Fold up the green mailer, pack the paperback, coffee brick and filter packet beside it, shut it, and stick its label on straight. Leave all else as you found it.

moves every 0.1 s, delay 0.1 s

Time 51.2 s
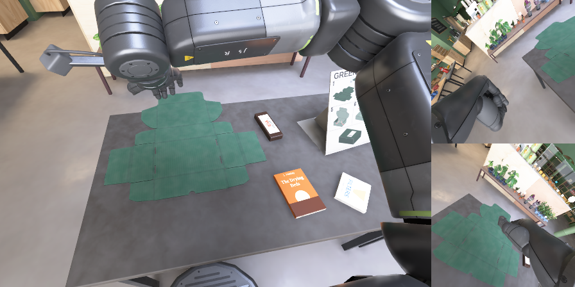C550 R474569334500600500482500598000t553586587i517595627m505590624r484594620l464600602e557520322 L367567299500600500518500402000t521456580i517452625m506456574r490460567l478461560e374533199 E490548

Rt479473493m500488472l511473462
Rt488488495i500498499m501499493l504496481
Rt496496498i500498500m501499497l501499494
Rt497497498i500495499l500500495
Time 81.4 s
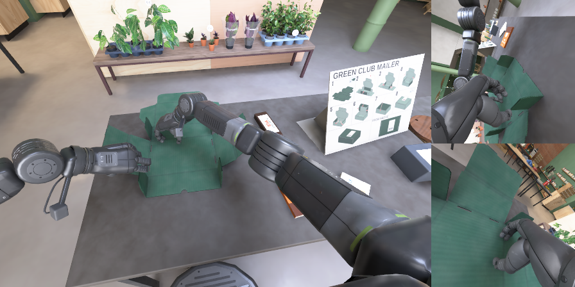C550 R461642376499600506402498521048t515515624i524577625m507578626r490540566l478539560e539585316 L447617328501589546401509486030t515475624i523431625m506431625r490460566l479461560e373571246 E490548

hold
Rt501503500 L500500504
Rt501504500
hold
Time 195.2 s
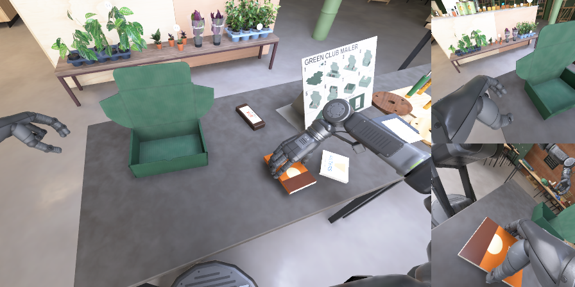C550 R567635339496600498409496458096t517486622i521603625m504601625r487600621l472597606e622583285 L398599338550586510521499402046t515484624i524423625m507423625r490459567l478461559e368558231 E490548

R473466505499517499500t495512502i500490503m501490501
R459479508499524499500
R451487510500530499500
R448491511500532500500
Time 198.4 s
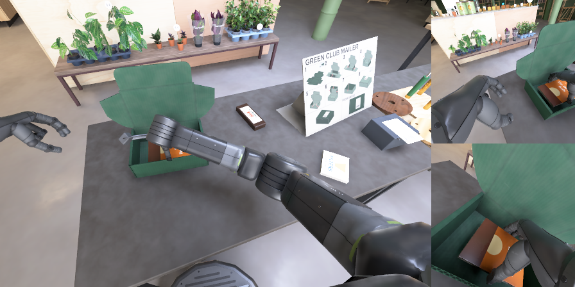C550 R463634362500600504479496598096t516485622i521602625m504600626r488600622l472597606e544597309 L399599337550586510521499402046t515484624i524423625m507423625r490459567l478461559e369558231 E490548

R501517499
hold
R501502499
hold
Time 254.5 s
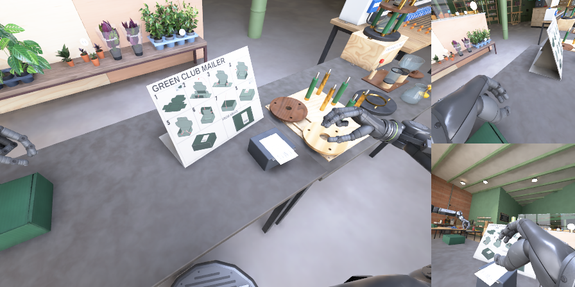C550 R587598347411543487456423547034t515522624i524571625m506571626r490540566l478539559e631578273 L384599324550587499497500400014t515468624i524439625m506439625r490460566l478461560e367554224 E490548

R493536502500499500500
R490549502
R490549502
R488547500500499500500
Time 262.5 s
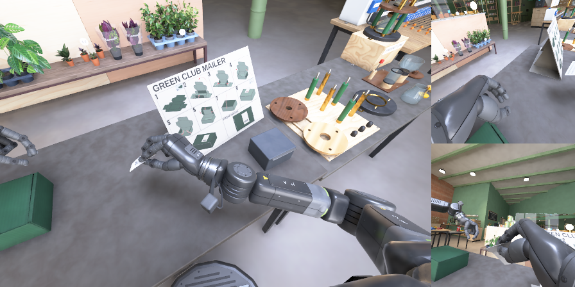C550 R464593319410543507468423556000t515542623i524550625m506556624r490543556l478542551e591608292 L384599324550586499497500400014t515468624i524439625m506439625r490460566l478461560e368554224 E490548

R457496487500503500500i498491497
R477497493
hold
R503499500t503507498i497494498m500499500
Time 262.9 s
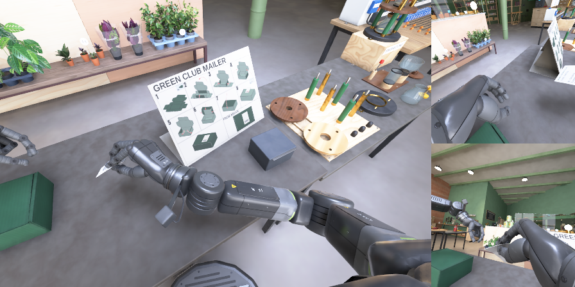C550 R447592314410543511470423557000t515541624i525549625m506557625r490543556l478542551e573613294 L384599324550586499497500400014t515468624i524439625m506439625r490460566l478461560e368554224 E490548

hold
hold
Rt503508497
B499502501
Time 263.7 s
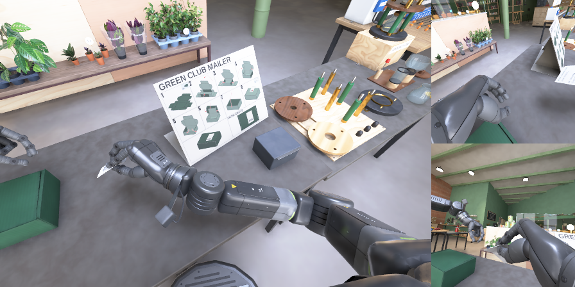C550 R447592314410543511470423557000t515541624i523549625m507557625r490543556l478542551e573613294 L383599324550587499497500400014t515468624i524439625m506439625r490460566l478461560e368554225 E490548

B486548525
B484554528
B483557529
B483558530
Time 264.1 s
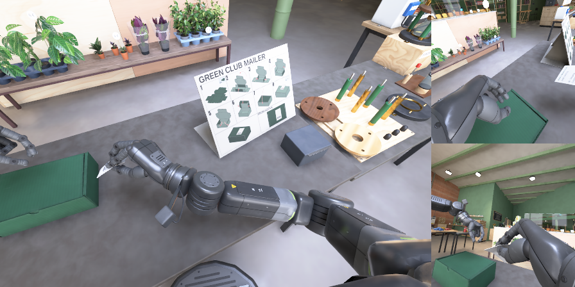C550 R447592314410543511470423557000t515541624i523549625m507557625r490543556l478542551e573613294 L384599324550586499497500400014t515468624i524439625m506439625r490460566l478461560e368554223 E490548

B484556529
Ri499495498m499498499 B484553528
B486549526
B488542522
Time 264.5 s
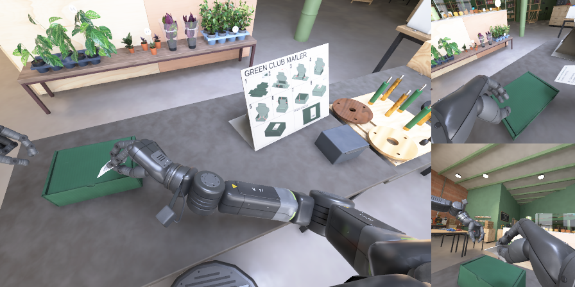C550 R448592314410543511470423557000t515540624i524548625m506557625r490543556l478542551e577613294 L385599324550586499497500400014t515468624i524439625m506439625r490460566l478461560e371554226 E490548

B491533517
B493523512
B497512506
hold
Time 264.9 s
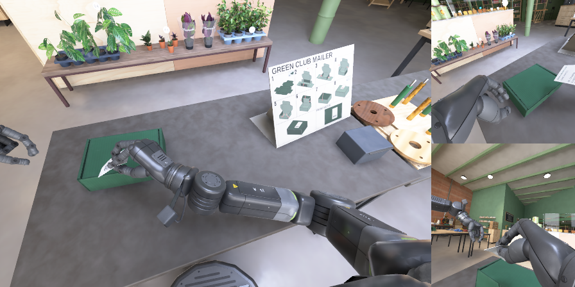C550 R448592314410543511470423557000t515540624i524548625m506557625r490543556l478542551e575613294 L385599325551586499497501400014t515468624i524439625m506439625r490460566l478461560e370554225 E490548

hold
hold
hold
hold
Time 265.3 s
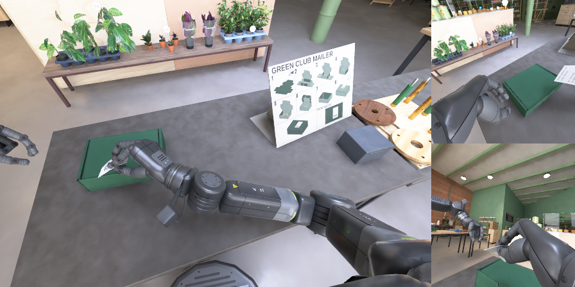C550 R447592314410543511470423557000t515540624i524548625m506557625r490543556l478542551e573613294 L384599324550587499497500400014t515468624i524439625m506439625r490460566l478461560e367554224 E490548

hold
hold
Rt504510497i499497499
hold
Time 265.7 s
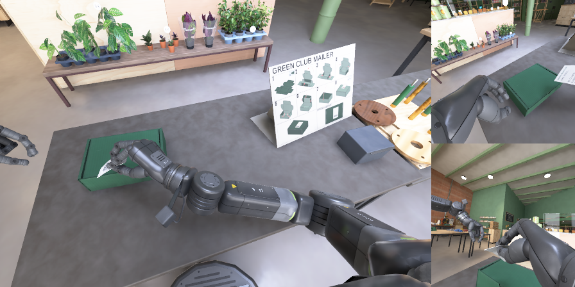C550 R447592314410543511470423557000t515540624i524548625m506557625r490543556l478542551e573613294 L384599324550586499497500400014t515468624i524439625m506439625r490460566l478461560e368554224 E490548

hold
R500499502 L501499501500501501500
R497500512496502503500t503508497i498495498 L505500508501507504500
R494502524492505506500 L510502517503515508500
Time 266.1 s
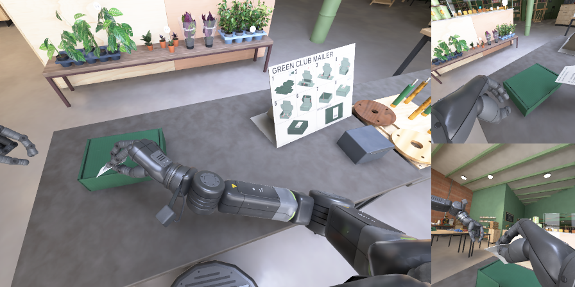C550 R447592315410543511470423557000t515541624i524549625m506557625r490543556l478542551e573613294 L384599325550587498496500400014t515468624i524439625m506439625r490460566l478461560e368554224 E490548

R491504531490506508500 L514503523503519511500
R490503533490507508500 L514503523503520512500
R491502533490507507500 L514503523504520512500
R491502532490507507500t504510497e475507491 L514503522504520512500
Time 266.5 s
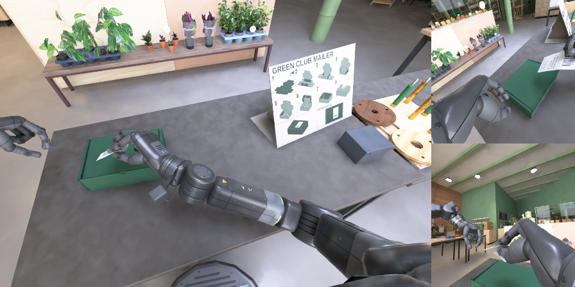C550 R443593326407535513483429569000t515540624i524548625m506557625r490543556l478542551e566618289 L388601332536593491471502404014t515468624i524439625m506439625r490460566l478461560e369559236 E490548

R492504531490506507500e474506490 L517504523504520512500
R492506529491506507500e473507487 L520505525505521512500
R494509525492505506500e476507486 L524506527506520510500
R495510521494505505500e478506486 L527507528506519508500
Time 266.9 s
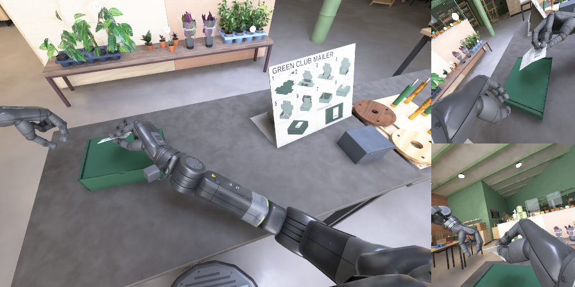C550 R439595339406529516495438578000t515540624i524548625m506557625r490543556l478542551e557620285 L394603342518598490446501416014t515468624i524439625m506439625r490460566l478461560e373562250 E490548

R497513518495504505500e479506485 L531508530506519508500
R497514517495504505500e480504486 L534509532507520508500
R497515517494504504500e481503487 L535510533508521508500
R497514516495504504500e481501489 L533509531507520506500
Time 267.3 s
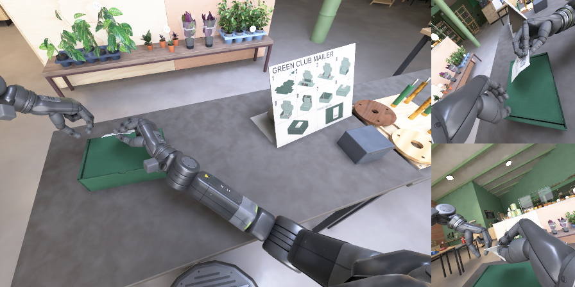C550 R438600346405524519503444583000t515540624i524548625m506557625r490543556l478542551e549622280 L405607354506600495425501433014t515468624i524439625m506439625r490460566l478461560e380565265 E490548

R499510510e487501493 L522506520505513504500
R500504503499501501500e494500497 L510501508502505502500
R501498499e498500499
hold
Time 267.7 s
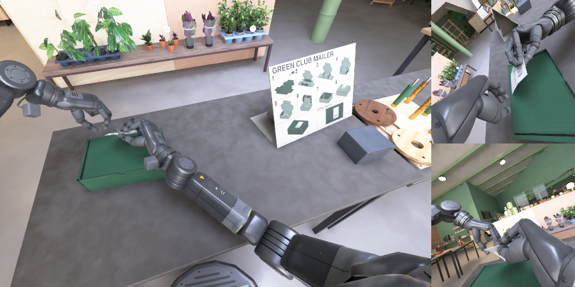C550 R437604350405522521506448585000t515540624i524548625m506557625r490543556l478542551e544623276 L412610361500600500416500446014t515468624i524439625m506439625r490460566l478461560e387566274 E490548

hold
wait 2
L501498499
R502498498 L502498499
hold
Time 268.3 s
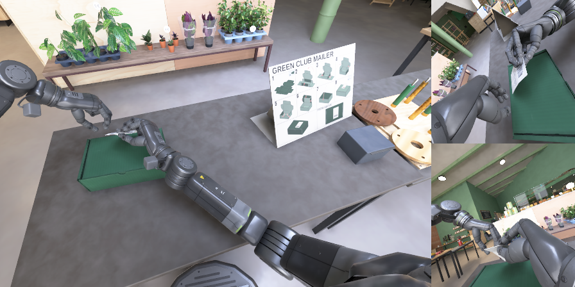C550 R437604350405522521506448585000t515540624i524548625m506557625r490543556l478542551e544623276 L412610362500600500416500446014t515468624i524439625m506439625r490460566l478461560e387566275 E490548

L502498499
hold
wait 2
R501504500 L514500502
R501510500 L528502504
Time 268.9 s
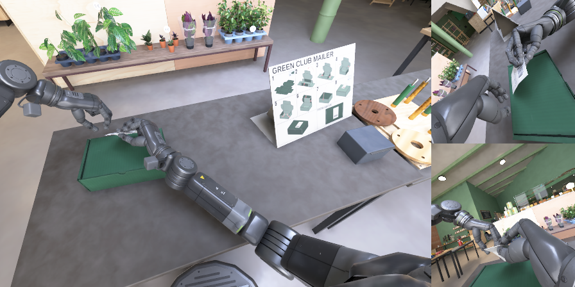C550 R437604350405522521506448585000t515540624i524549625m506557625r490543556l478542551e544623276 L412610362500600500416500446014t515468624i524439625m506439625r490460566l478461560e387566275 E490548

R502513498498500500500 L535504504
R503512495496500499500e507501502 L531505502
R503510492494500499500e513499509 L527507500
R503509492493500498500e515498511 L524509498
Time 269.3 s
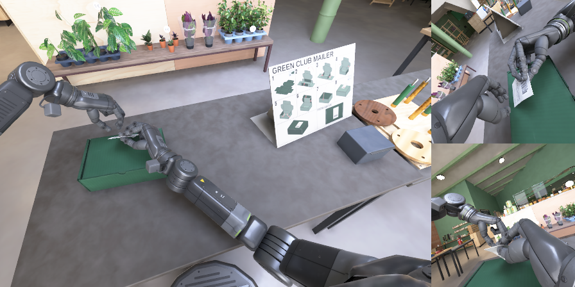C550 R437608349405523520506450586000t515541624i524549625m506557625r490543556l478542551e544624274 L423611363500600500416500446014t515468624i524439625m506439625r490460566l478461560e389568277 E490548

R502511493490500498500e514496513 L520515496
R502511494490500497500 L515520494
R501507497493500498500 L509520495
L504516496e499505497
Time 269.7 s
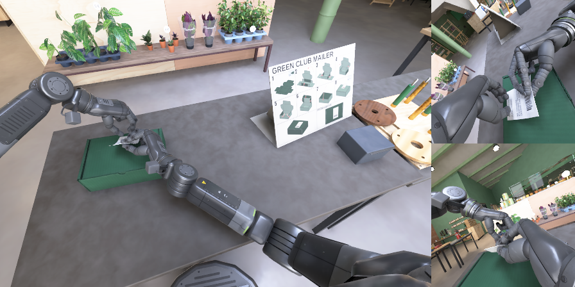C550 R437612347405527518505458591000t515541624i524549625m506557625r490543556l478542551e549623279 L430616362500600500416500446014t515468624i524439625m506439625r490460566l478461560e390571277 E490548

R501499499499499500500 L502514498
L501512498
L501507499
Rt504511496 L501507498
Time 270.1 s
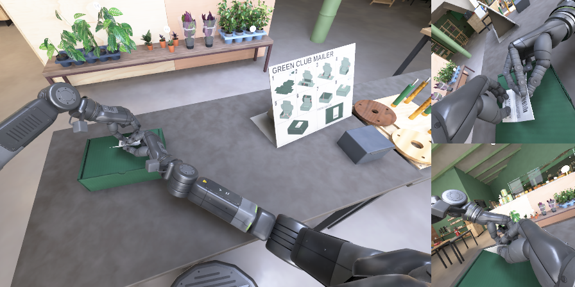C550 R438614346406529516504463593000t515541624i524549625m506557625r490543556l478542551e551622281 L432622362500600500416500446014t515468624i524439625m506439625r490460566l478461560e391572277 E490548

Rt504512496i498494498m500497499
Rt504513495m500496498
Lm500499500
Rt502506498i499496499m500498499
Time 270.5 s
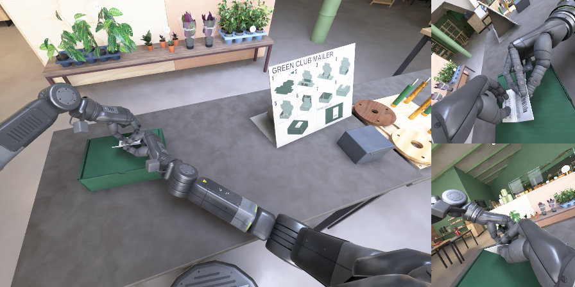C550 R438614346406529516504463593000t515541624i524549625m506557625r490543556l478542551e550622281 L432622362500600500416500445014t515468624i523439625m506439625r490460566l478461560e391573277 E490548

Rt500499500i500499500m500501500 Lt499499501
Rt500498500i500501500 Li501499501
Rt501498500i500502500m500502500 Lt500497500i500501500m500501500
Rt501498500i500503500m500503500 Lt500494498i500503499m500503499r500500497l501500498
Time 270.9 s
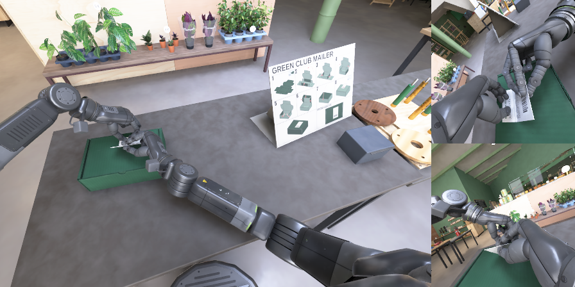C550 R438614346406529516504463593000t514540624i524549625m506558625r490543556l478542551e550622281 L432622362500600500416500445014t515468625i524439625m506438625r490460566l478461560e390573277 E490548

Rt502497500i500503500m500504500 Lt500496498i500502499m500502499l501500497
Rt502490500i501515501m500508500r500498504l501498502 Lt500497499i500501500m500501500r500500497
Rt503484500i500513501m500510500l500499503 Lt500498500i500499501m500499501r500499498l500499498
Rt503483500i500513500m500507500r500498507l501498506
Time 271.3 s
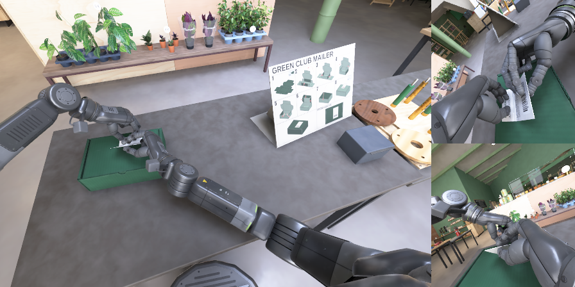C550 R438614346406529516504463593007t513536624i524554625m506562625r490543556l478541552e551622281 L431623362500600500416500445011t515467624i524441625m506441624r490460563l479461557e391573277 E490548

Rt505486500m500502500r500500504 Li500499500
Rt506490500r500500504l500500503
R500497498t507493501l500500502 Lt500499499i500498500r500500501l500500501
Rt508495501r500500502l500500502 Lt500499500
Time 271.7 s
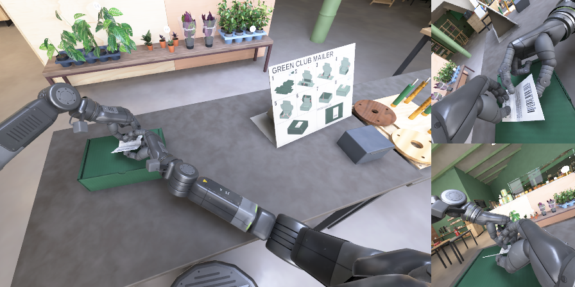C550 R438614347406529516504463593030t512523623i524567626m506568625r490541563l479540557e550622281 L431622362500600500416500446011t516467624i524441625m506441625r490459562l479460556e390573277 E490548

Rt508496502r500500502 Lr500500502l500501501
R501498495t508498502
R503498491t507499501r500499501
R504499487r500499501
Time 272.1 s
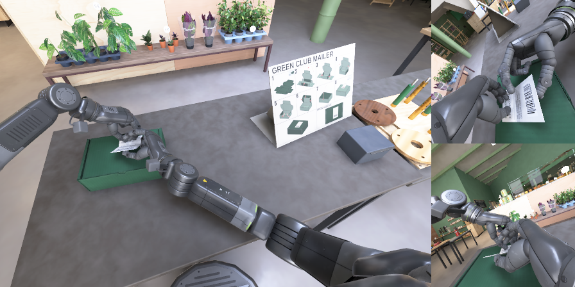C550 R438614347406529516504462593031t514521624i524567626m506568625r490541565l478539559e551622281 L431622362500600500416500446012t515468624i523441624m506441624r490459564l478461557e390573277 E490548

R505499486500500501500t506499501 Ll501500501
R508500486t502501500
R510501488t496505500 Lt498501500m500499500
R513499488
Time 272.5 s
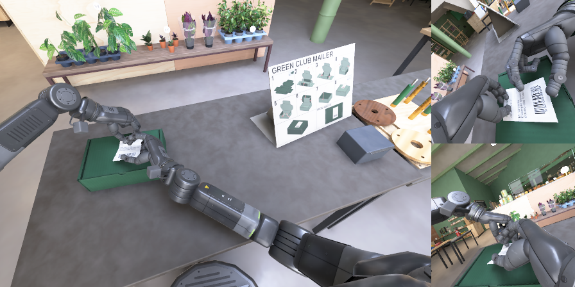C550 R439614342406529516505463593031t520521625i524567626m506568625r490540566l478540559e552624277 L431623362500600500416500446011t517466624i523440625m506440625r490459564l479461558e390573277 E490548

R516498487t497503500 Lr500501501
R522494488
R528489490e532498503 Lt498500500
R537483492 Lt498499500r500500499
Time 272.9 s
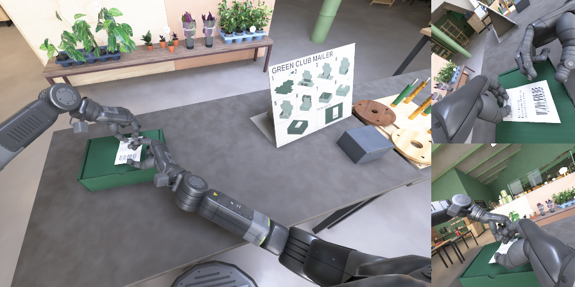C550 R445613337406529516505463593027t516526625i524567626m506568625r490540566l478540559e559625274 L432623362500600500416500446011t517466624i523440625m506440625r490460565l479461558e390573277 E490548

R546478494 Ll500500499
R551475494 Lr500499498
R553473495e555483507
R543478496 Ll500499499
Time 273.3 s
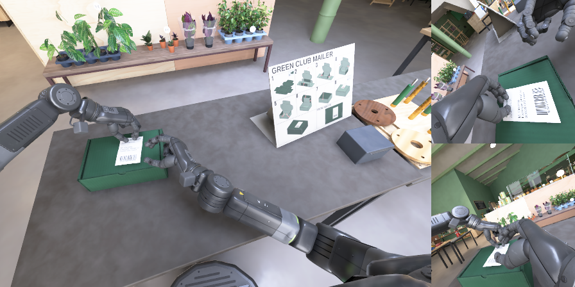C550 R462606334406529517505463593027t516526625i524567626m506568625r490540566l478540559e576623277 L431623362500600500416500445011t517466624i523440625m506440625r490460564l479461558e390573277 E490548

R524487498
hold
hold
hold
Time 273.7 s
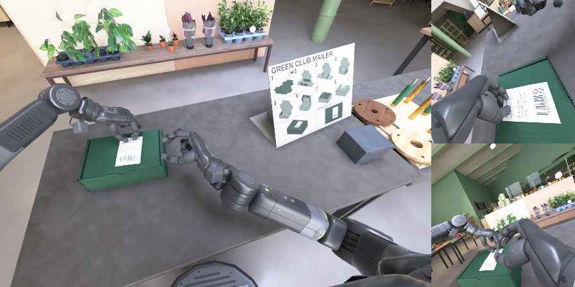C550 R473600333406529516505463593027t516526625i524567626m506568625r490540566l478540559e588618278 L431623362500600500416500445011t516466624i523440625m506440625r490459563l479460557e390573277 E490548

hold
hold
R500501502 Lt499500500l500501501
hold
hold
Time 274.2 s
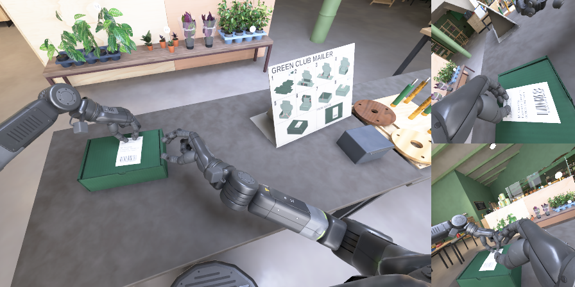C550 R473600333406529516505462593027t516526625i524567626m506568625r490540566l478540559e588618278 L431623362500600500416500446011t516466624i523440625m506440625r490459563l479460557e390573277 E490548

R500500501
Lt499499500
hold
R500499500 Ll500499499
L500506500500498500500
L500506500500496500500
L500506499500495500500
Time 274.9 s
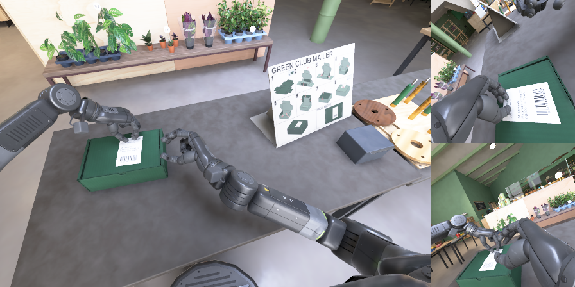C550 R472600333406529516505462593027t516526625i524567626m506568625r490540566l478540559e587618278 L431623362500600500417500444011t517466624i523440625m506440625r490459563l478460557e390573277 E490548

L500506499500496500500
hold
hold
hold
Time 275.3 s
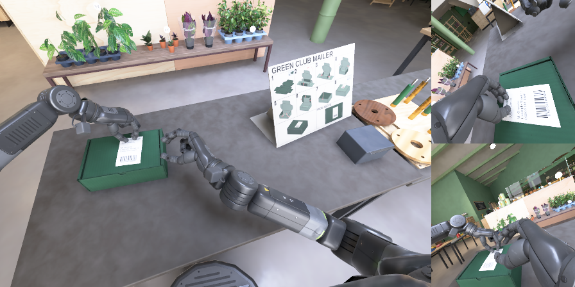C550 R472600333406529516505462593027t516526625i524567626m506568625r490540566l478540559e587618278 L431623362500600501420501441011t516466624i523440625m506439625r490459563l478460557e389573276 E490548

L501506499499497500500t499500500l501501501
L501506499499495500500
L500506499500494500500
L500506499500494500500t500499500
hold
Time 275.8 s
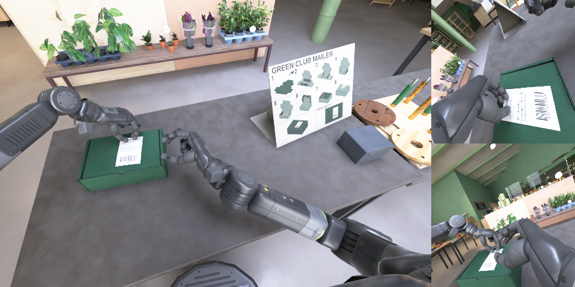C550 R472600333406529516505462593027t516526625i524567626m506568625r490540566l478540559e587618278 L431623362500600500423500437012t515466624i523440625m506439625r490459563l479461558e389573275 E490548

hold
Ll500500499
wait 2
L501504498500506500500
L502503496500513500500
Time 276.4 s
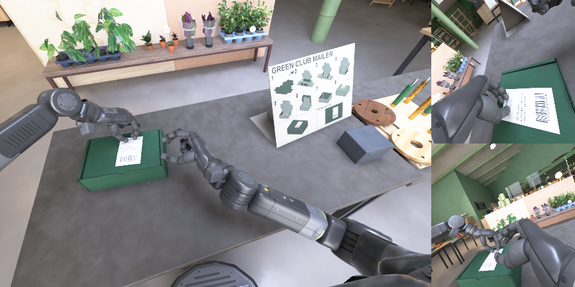C550 R472600333406529516505462593027t516526625i524567626m506568625r490540566l478540559e587618278 L431623362500600500425500434012t515466624i523440625m506439625r490459563l479461557e388573274 E490548

L503502492500514500500
L504502489499509500500
L504502483499504500500
L505502479l500500501
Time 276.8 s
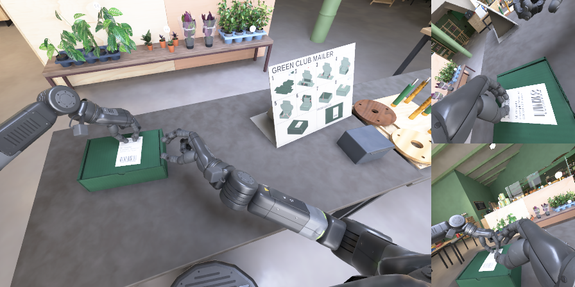C550 R472600333406529516505463593027t516526625i524567626m506568625r490540566l478540559e588618278 L432623360500600501417500445010t514465624i523440625m506440625r490459563l479461557e389573274 E490548

L505502475i500501500m500501500r500500501
L505502473e486498481
L505502472t502501500
L505502472i500500501
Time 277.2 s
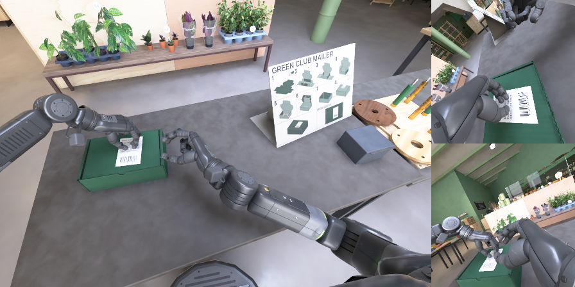C550 R472600333406529516505463593027t516526625i524567626m506568625r490540566l478540559e588618278 L434623352500600500416500446010t513465624i523440625m506440625r490459563l479461558e384573269 E490548

L505502472m500500501r500501501l500500501
L504502473t501502501i500498501m500498501
L503503481t500502501i501497500r499500502l500500502
L502503490
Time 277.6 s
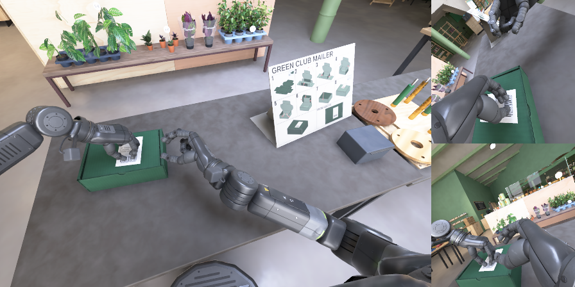C550 R472600333406529516505463593027t516526625i524567626m506568625r490540566l478540559e588618278 L436623341500600501416500446010t515466624i523441625m506441625r491460565l478461558e380572261 E490548

Li501497500m500498500r500500501
hold
Lt502502500
Lm501498501
Lt502503501m501499501
Rt499495500i500505500m500505501 L500498499t502509501i500493501m501492501
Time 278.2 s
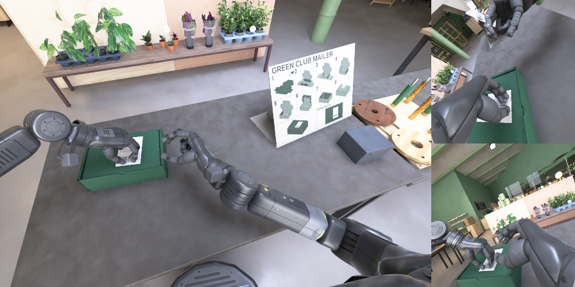C550 R472600333406529516505463593027t516526625i524567626m506568625r490540566l478540559e588618278 L436623339500600500416500446014t515467624i524439625m506439625r490460566l478461560e379572260 E490548

Rt499489500i500511500m500511501 L500490499t501516500i500485500m500484500
Rt499485500i500516500m500515500 L495477497t501523500i499481500m500481500
Rt500488500m500512500 L487465495t499518499i500483499m499481499
R504498499 L477462490499497499500t499510500i500490500m500490500
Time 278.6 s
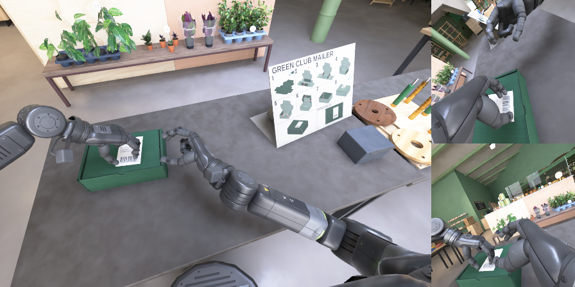C550 R472600333406529516505463593045t515517625i524577626m506578626r490540566l478540559e588618278 L435620339500600500416500446041t516481624i524425625m507425625r490460566l478461560e378571259 E490548

R509497498 L470466487498492497500
R515496497 L465474484496485494500e484482469
R520496496 L461481481494479492500m500501500
R522495495 L459486480493476491500
